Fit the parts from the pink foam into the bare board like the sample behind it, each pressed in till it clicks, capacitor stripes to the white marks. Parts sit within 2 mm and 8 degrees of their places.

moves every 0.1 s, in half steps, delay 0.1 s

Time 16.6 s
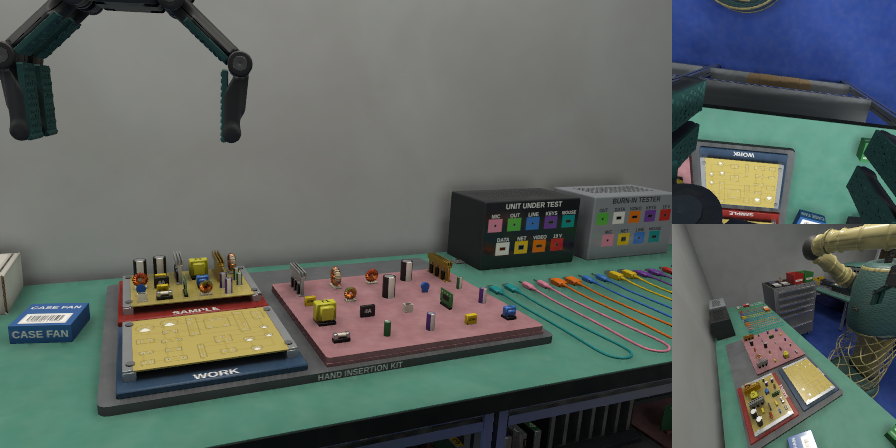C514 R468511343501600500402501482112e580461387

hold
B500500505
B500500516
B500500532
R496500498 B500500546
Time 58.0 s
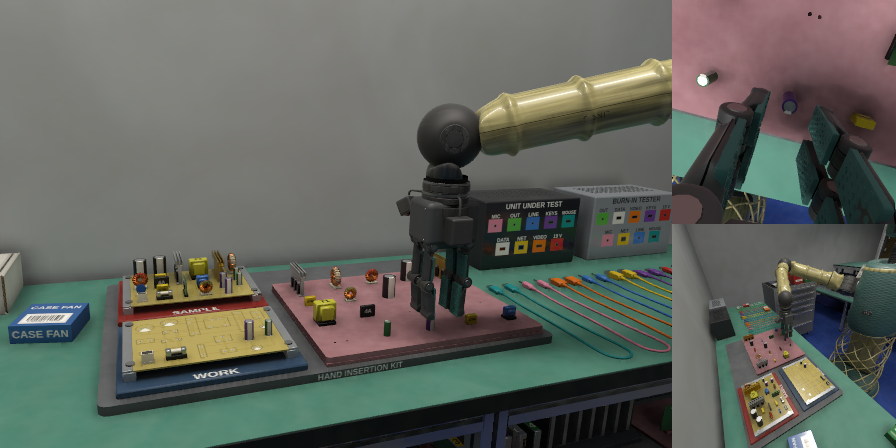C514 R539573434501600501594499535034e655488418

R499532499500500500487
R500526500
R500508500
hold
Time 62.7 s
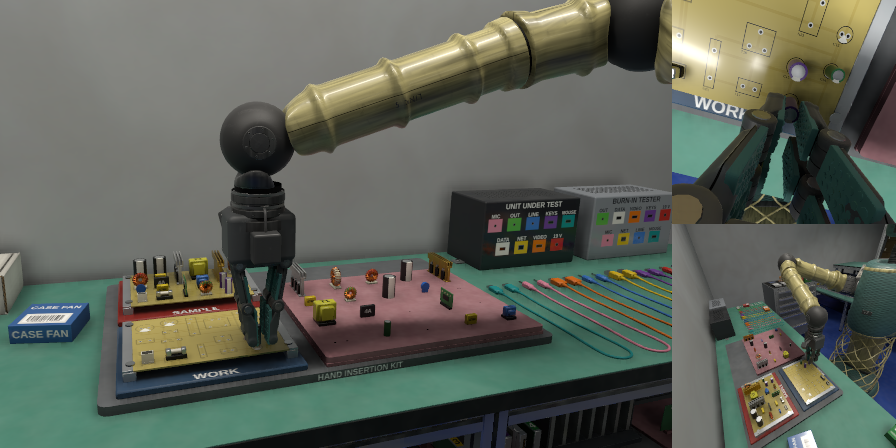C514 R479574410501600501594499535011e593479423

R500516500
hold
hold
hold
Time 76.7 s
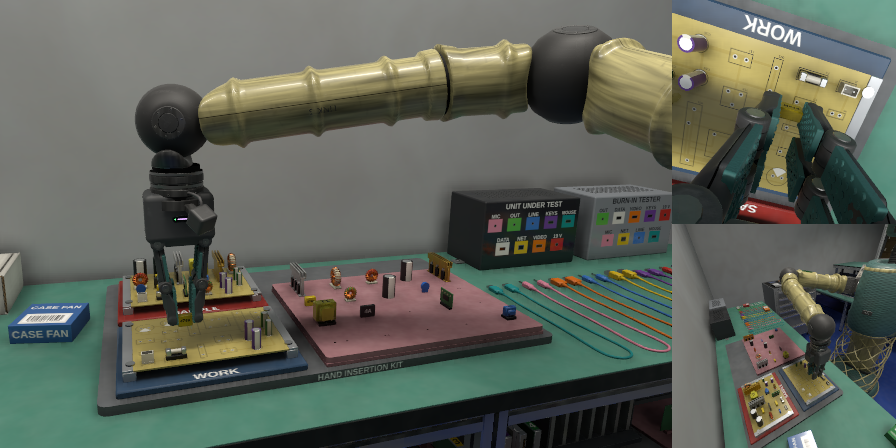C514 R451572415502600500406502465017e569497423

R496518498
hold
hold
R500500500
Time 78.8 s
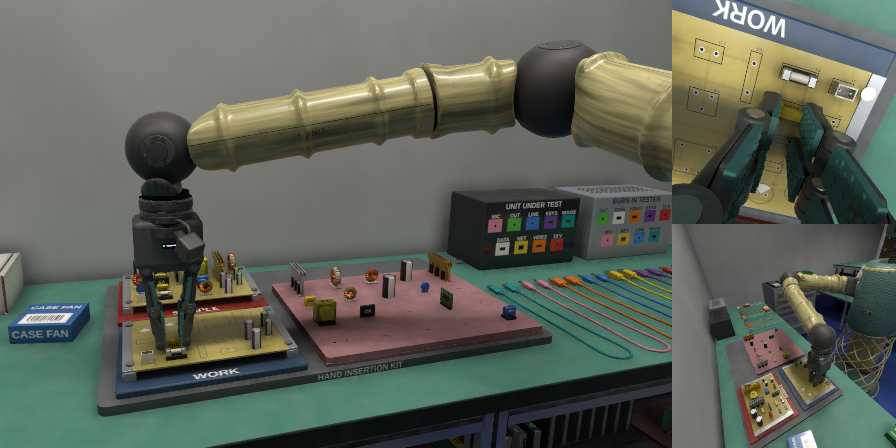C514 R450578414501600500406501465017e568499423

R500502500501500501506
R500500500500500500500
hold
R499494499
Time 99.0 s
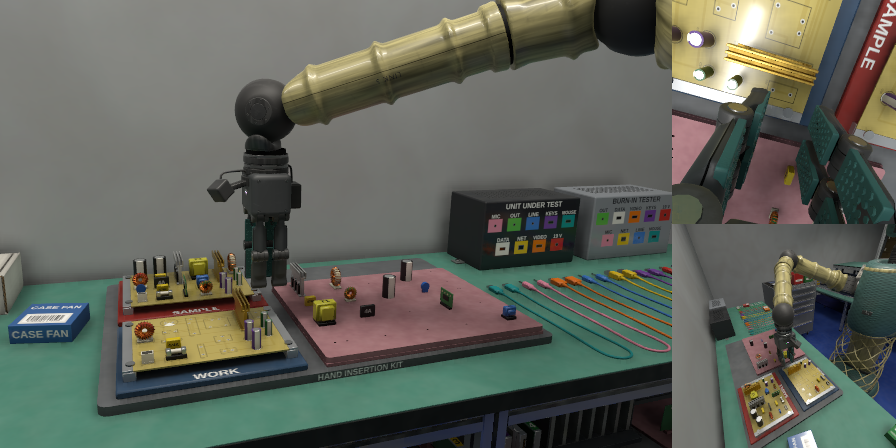C514 R482567448500600500465500594034e595475421

R580520563
R558536547
R532540527
R515532511
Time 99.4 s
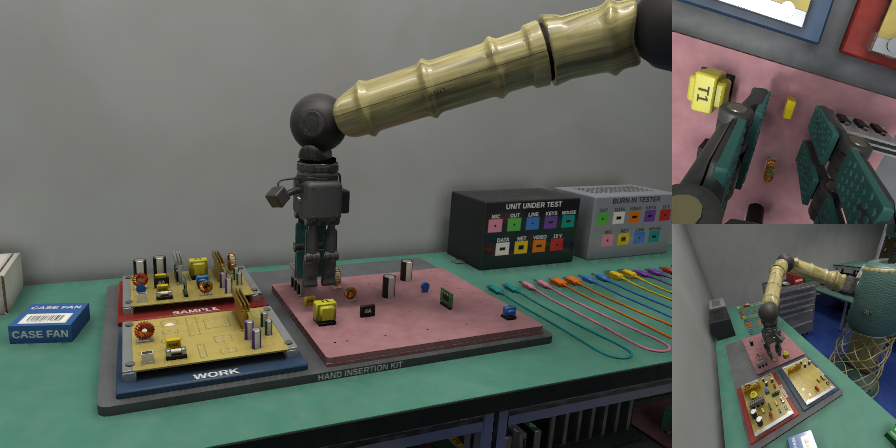C514 R496573459500600500465500594034e606480424

R504518502501500499500
hold
hold
hold
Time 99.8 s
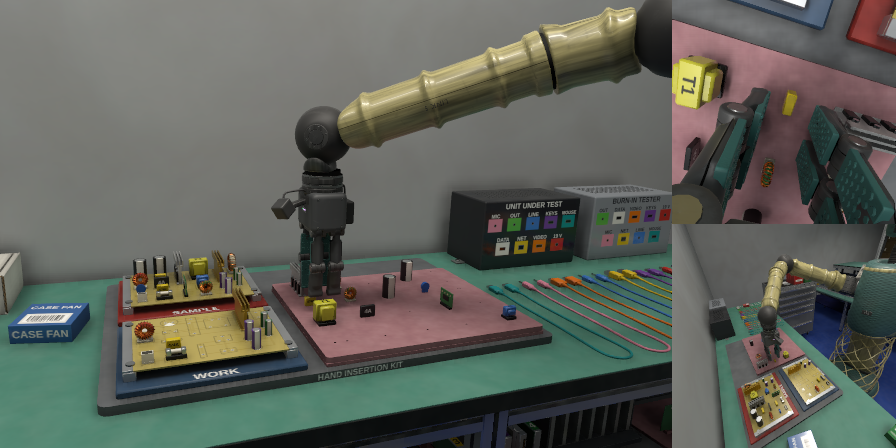C514 R496575459501600500465500594034e606481424

hold
hold
R497498497
hold
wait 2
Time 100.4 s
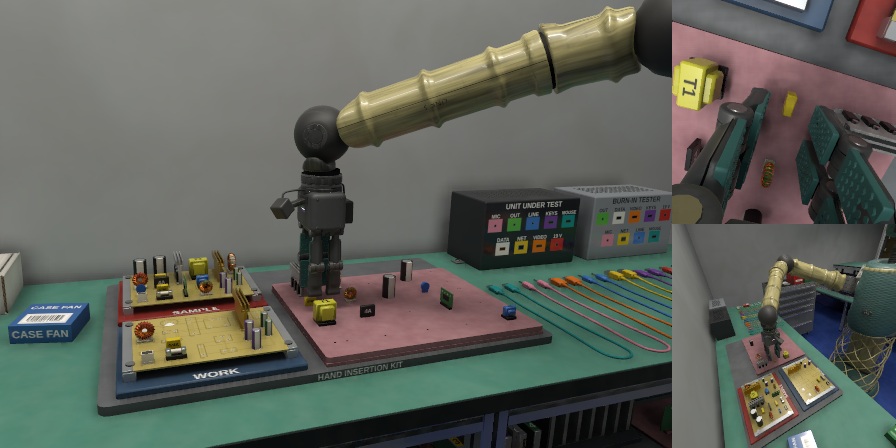C514 R496575459501600500465500594034e605480424

R500518500500500500492
R499532499500500500483
R499524499
hold
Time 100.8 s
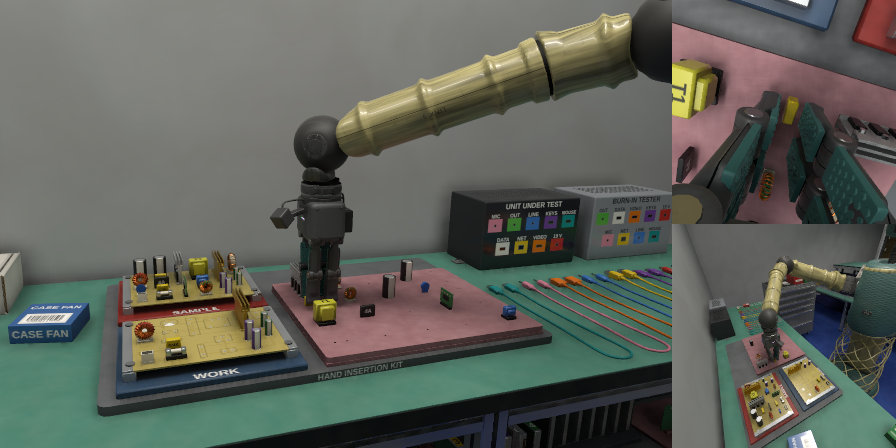C514 R496580459501600500465500594017e605482425

hold
R500500500500500500483
hold
hold
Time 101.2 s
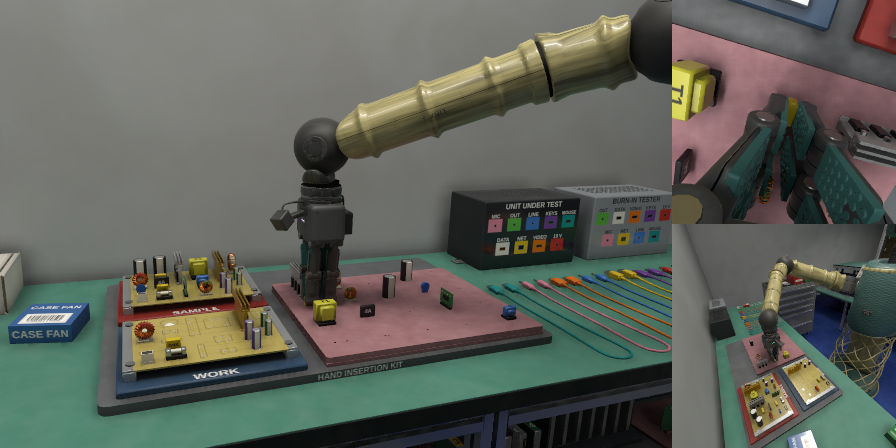C514 R496580459501600500465500594007e605482425

hold
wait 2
R499478499
R497452497
R488426489
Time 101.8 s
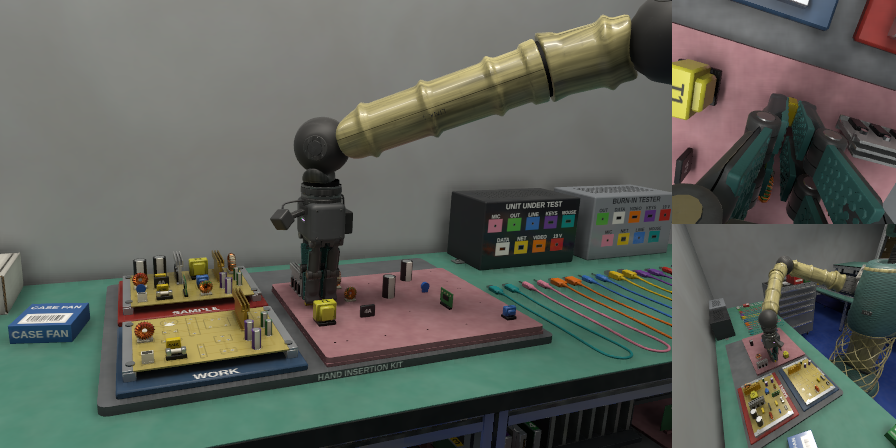C514 R496578459501600500465500594007e605482425

R473420479
R447444462
R424476445
R409496434
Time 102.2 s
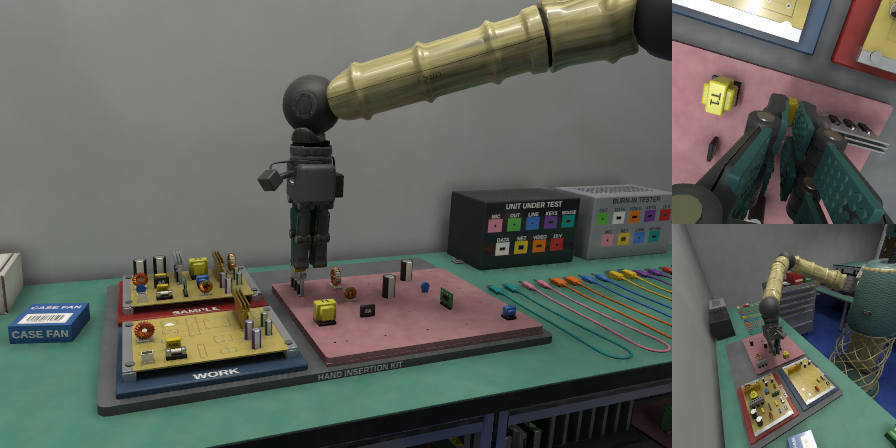C514 R488563453501600500465500594007e598474421

R402500429
R401500428
R402500429
R408504432e414496475
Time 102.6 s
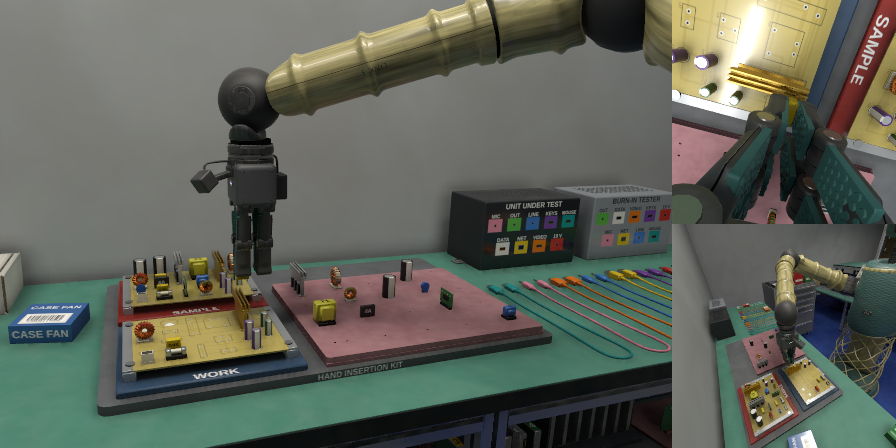C514 R469563440501600500465500594007e583474419

R417512440
R440532454
R465550472
R485548489
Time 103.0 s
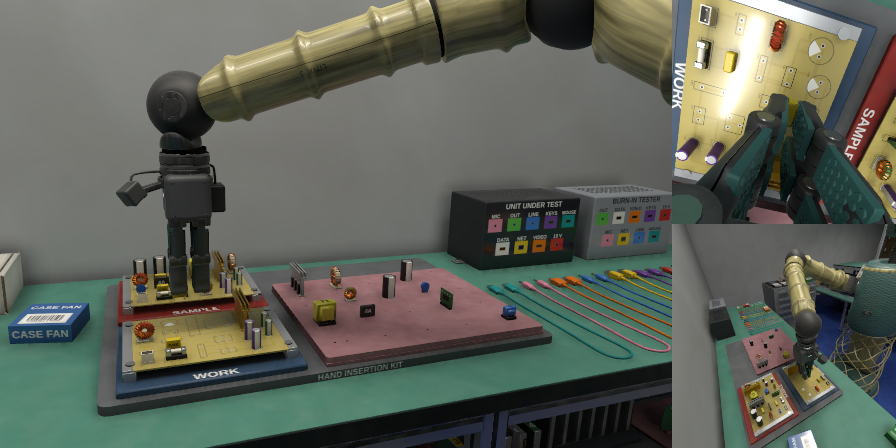C514 R451568426501600500465500594007e564476414

R496536498
R500516500
R501504499
R501500499
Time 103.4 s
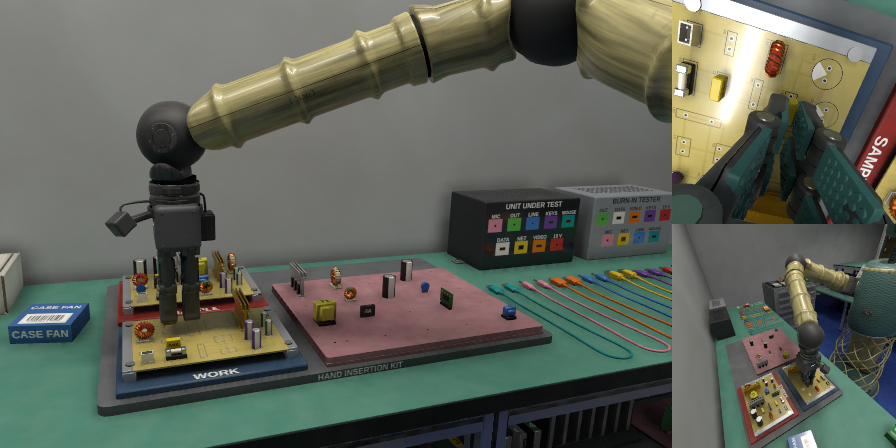C514 R450575425501600500465500594007e563479415

hold
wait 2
R500502500
R500506500
R500510500
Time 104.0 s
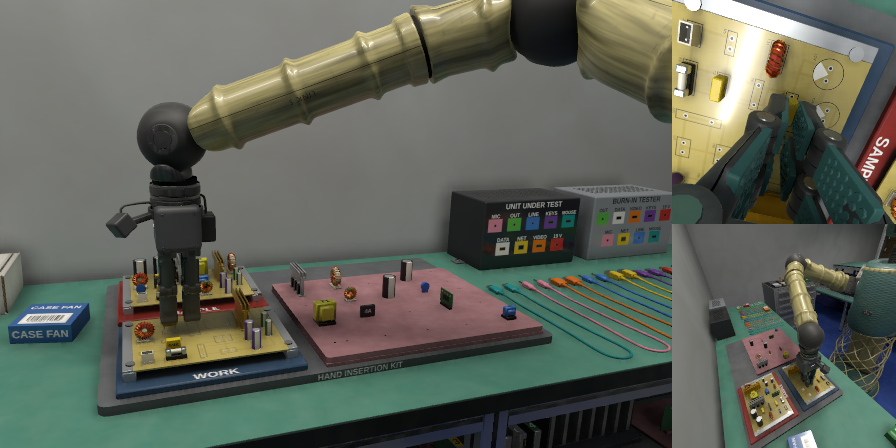C514 R450575425501600500465500594007e563479415

R500512500
R500514500
R501516499
hold
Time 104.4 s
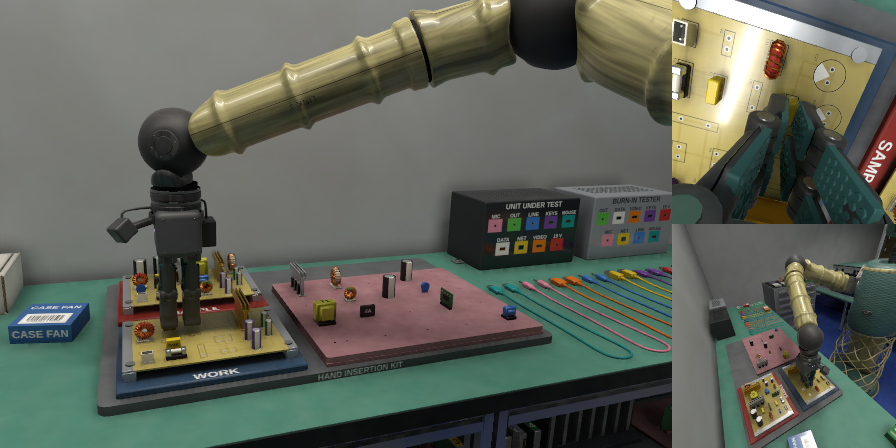C514 R450577425500600500465500594007e563480415

hold
hold
R500504500
R500500500500500497510
R500500500500500497506
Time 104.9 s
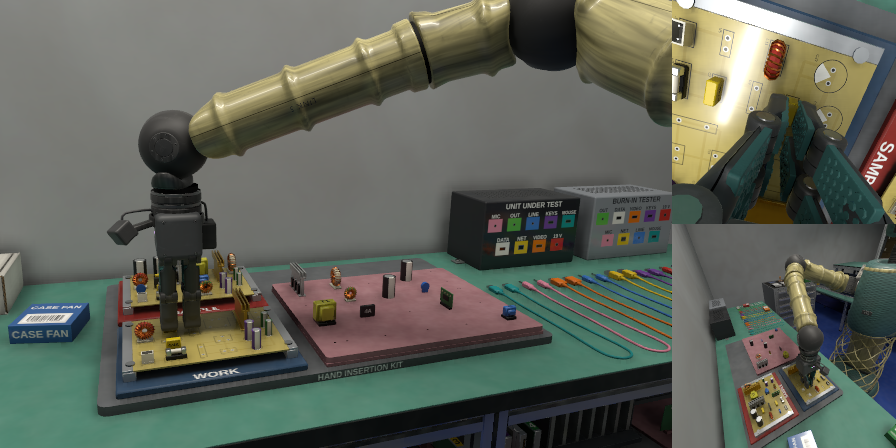C514 R450577425501600500465500594009e563480415

R500500500500500500500
hold
R501494499
R500476497
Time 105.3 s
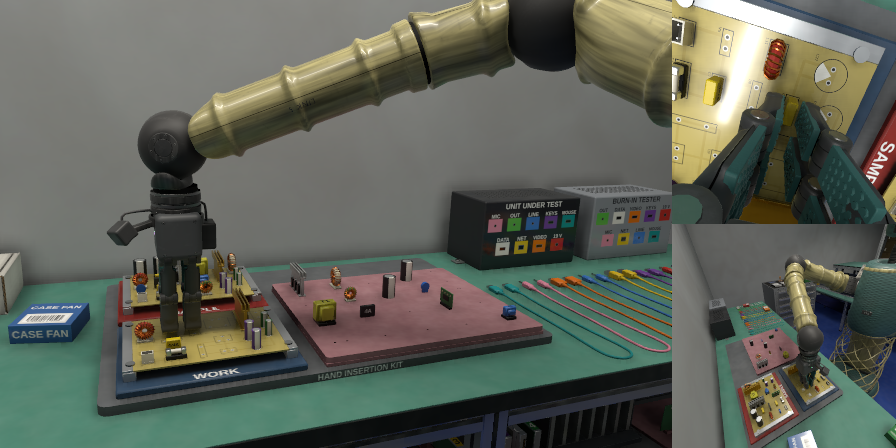C514 R450577425501600500465500594013e563480415

R500456500
R509448510
R524456524
R547474547
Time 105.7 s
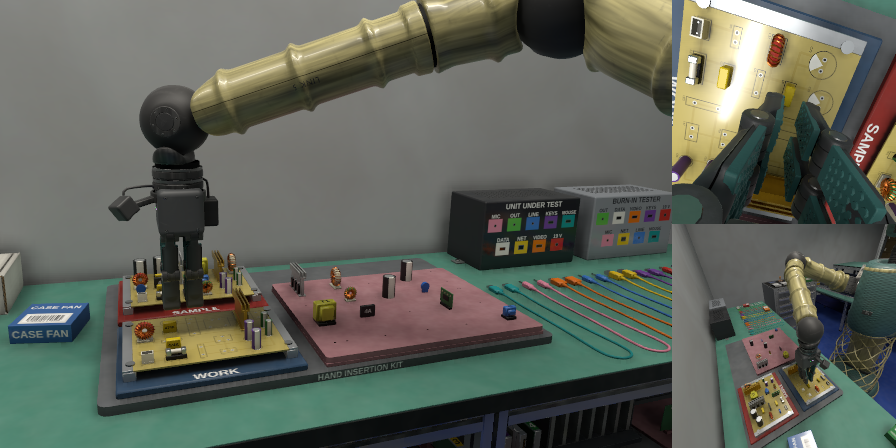C514 R452567428501600500465500594013e567476415

R567492566500500500540
R582500580500500500540
R588500587500500500540
R590500589e573504518
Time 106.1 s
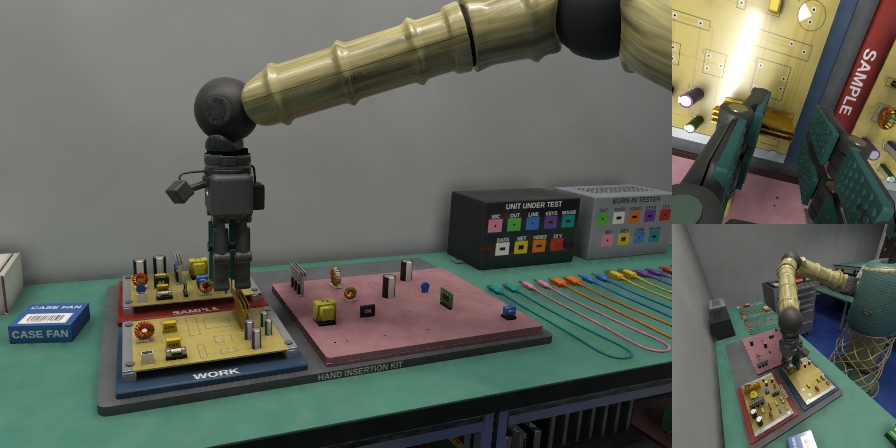C514 R469567444500600500465500594056e583477420

R590500589
R590498589
R590498589
R588500587
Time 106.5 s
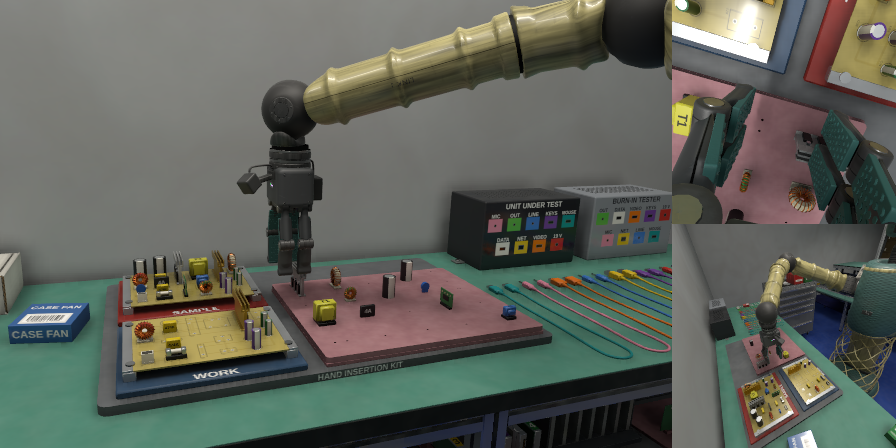C514 R489566464500600500465500594055e598479423

R584502583
R571504571
R552506553
R529514530
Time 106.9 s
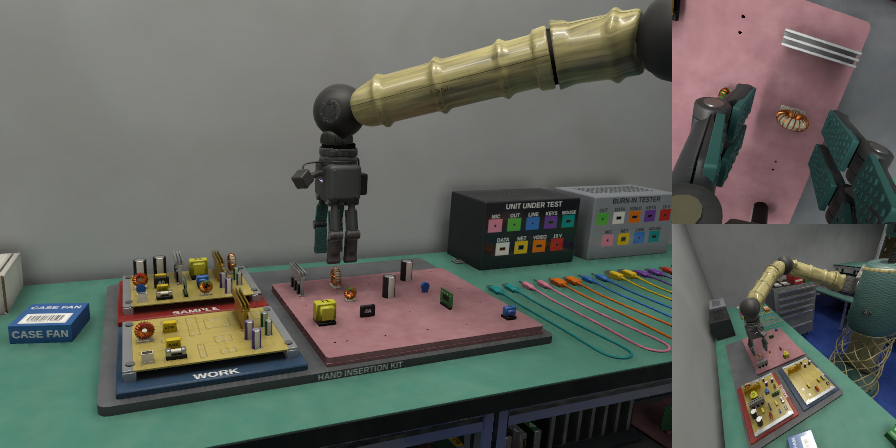C514 R505567480500600500465500594055e609483425

R511522512
R501516501
hold
hold
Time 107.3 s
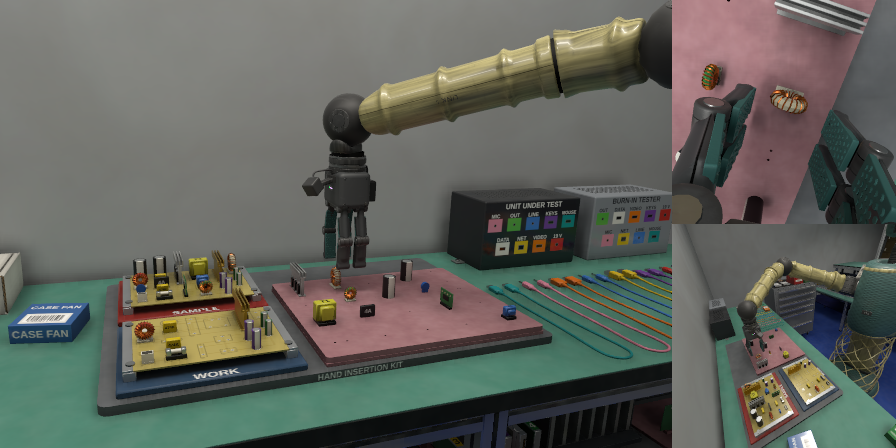C514 R506571482500600500465500594055e609484426

hold
hold
R500528500500500500496
R500552500500500500487
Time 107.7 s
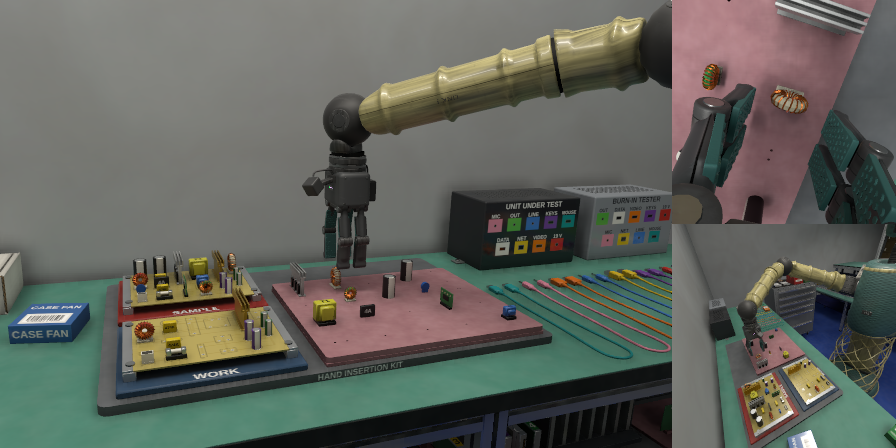C514 R506572481500600500465500594055e609485426

R500542500
R497514500
hold
hold
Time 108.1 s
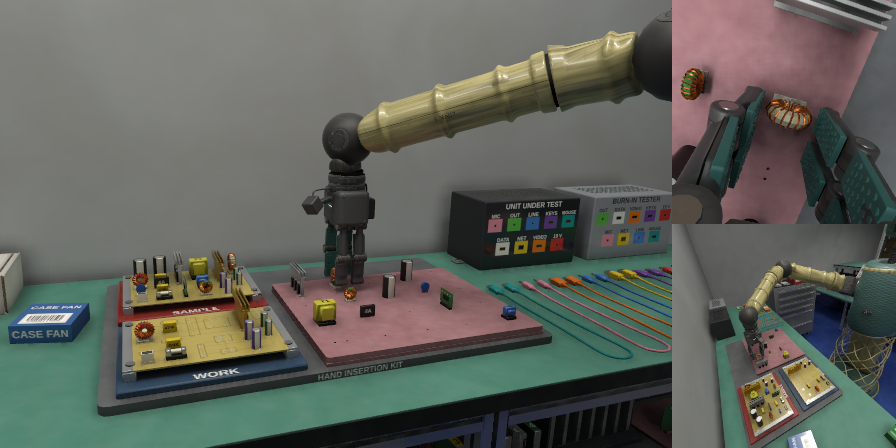C514 R506578482500600500465500594042e608488427

R500498500500500500477
hold
hold
hold
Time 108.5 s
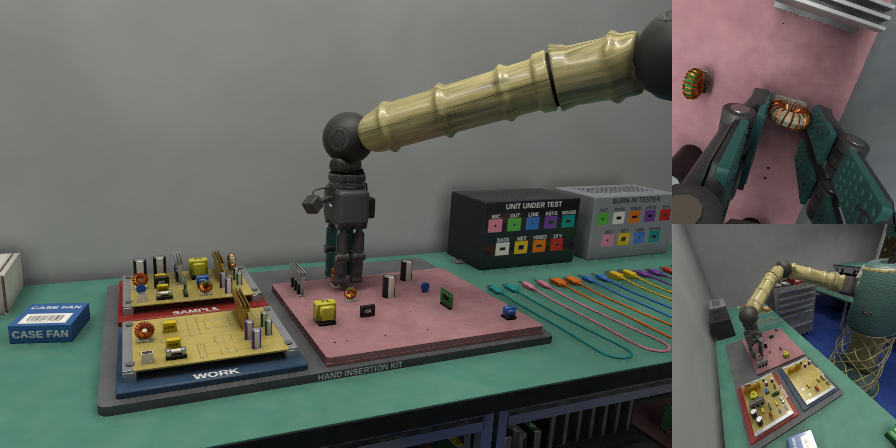C514 R506578482500600500465500594031e608487427

hold
hold
R500476500
R497452497
R490430485
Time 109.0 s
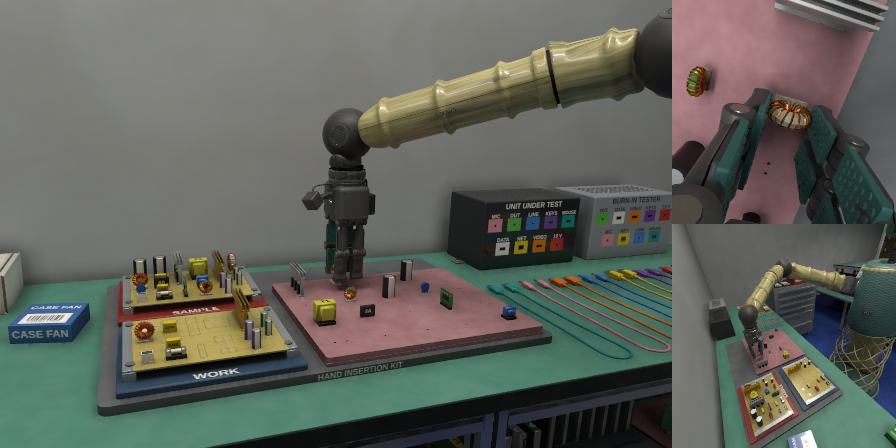C514 R506573482500600500465500594031e609485426

R479428470
R462450448
R446482427
R436498413
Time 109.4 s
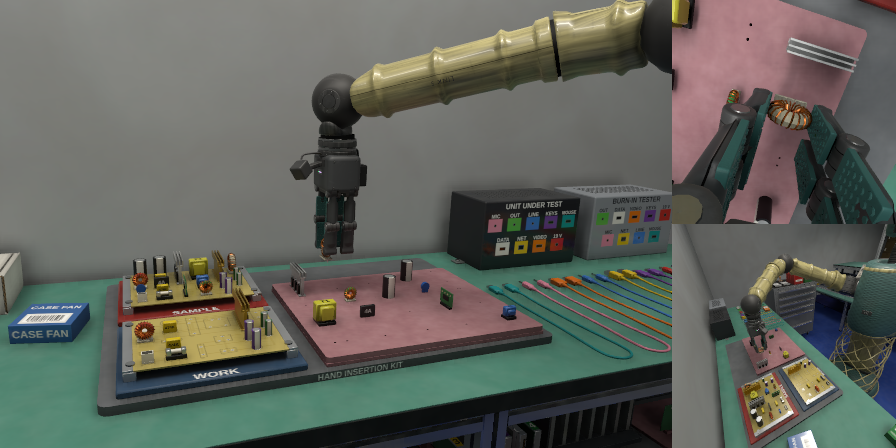C514 R498563471500600500465500594031e606479424

R430500407
R429500405
R433506410e448480487
R444524422
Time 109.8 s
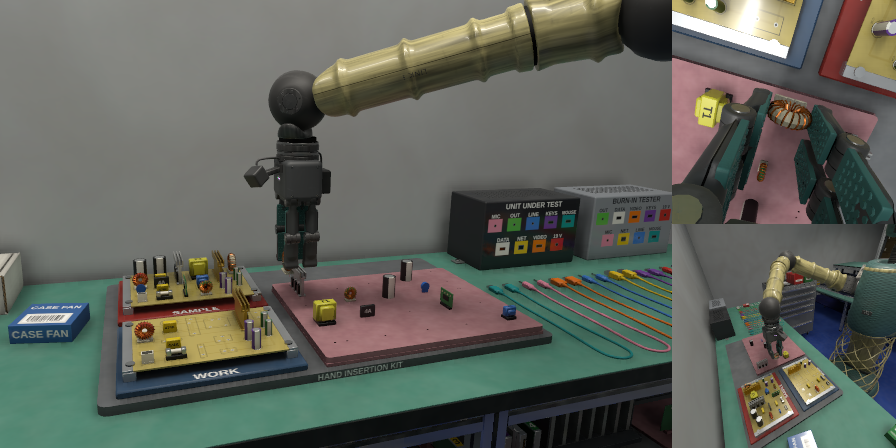C514 R484564451501600501465500594031e596474421

R457542439
R475546463
R488534487
R496516496
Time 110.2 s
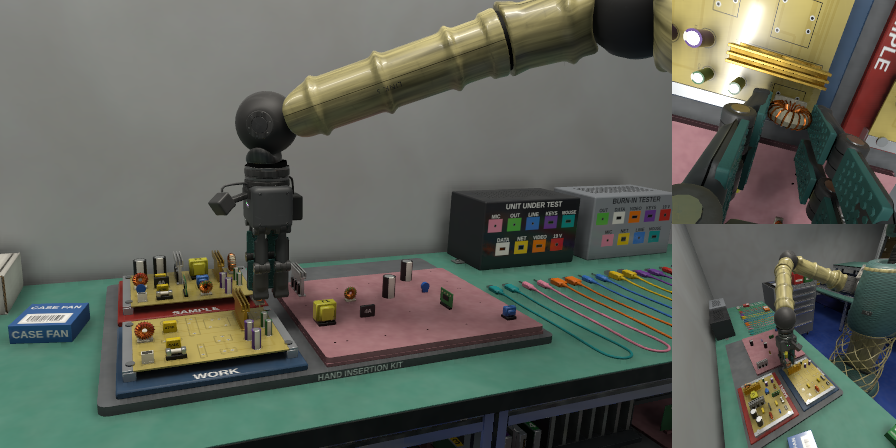C514 R477572442501600500465500594031e589476421

hold
hold
hold
R501502501
R503506500
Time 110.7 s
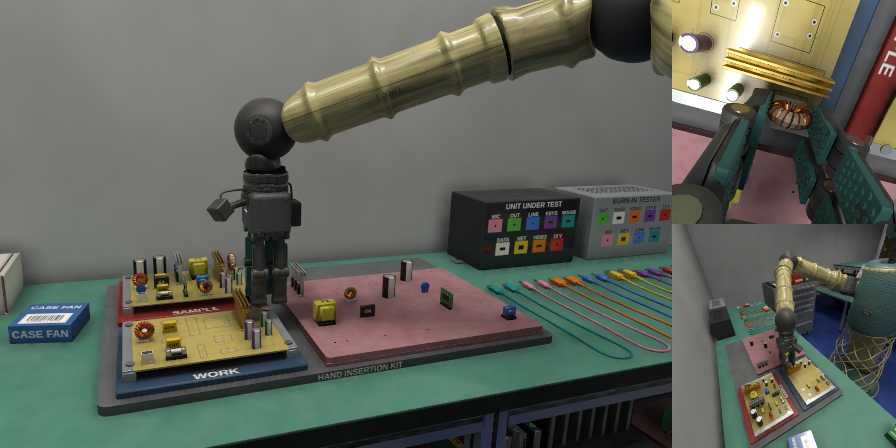C514 R477573442501600500465500594031e589477421

R501510499
R499512499
R499512499
R500510500
